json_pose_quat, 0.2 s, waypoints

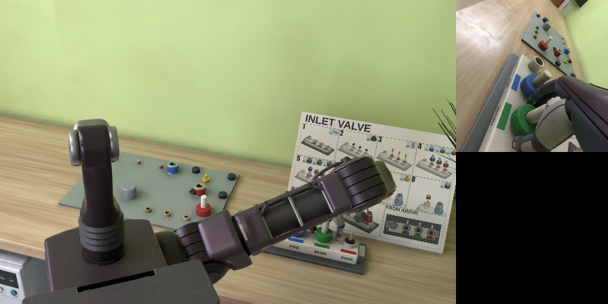R 256 -562 62, 1 -1 -100, 78 62 0, 47, tips 13 9 104, 20 69 105, 6 69 105, -8 34 56, -18 33 50. Base. Camera -581 62 877, 79 -33 -51, -36 -93 5
{"arm": {"position": [0.256, -0.562, 0.062], "rotation": [0.005, 0.435, 0.901, -0.002], "gripper": 0.047, "thumb": [0.013, 0.009, 0.104], "index": [0.020, 0.069, 0.105], "middle": [0.006, 0.069, 0.105], "ring": [-0.008, 0.034, 0.056], "little": [-0.018, 0.033, 0.050]}, "base": [0.000, 0.000, 0.000]}

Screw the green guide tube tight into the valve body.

{"arm": {"position": [0.256, -0.562, 0.061], "rotation": [0.000, 0.308, 0.951, 0.001], "thumb": [0.012, 0.009, 0.104], "index": [0.020, 0.070, 0.105], "middle": [0.006, 0.070, 0.105], "ring": [-0.008, 0.034, 0.055], "little": [-0.017, 0.033, 0.050]}}
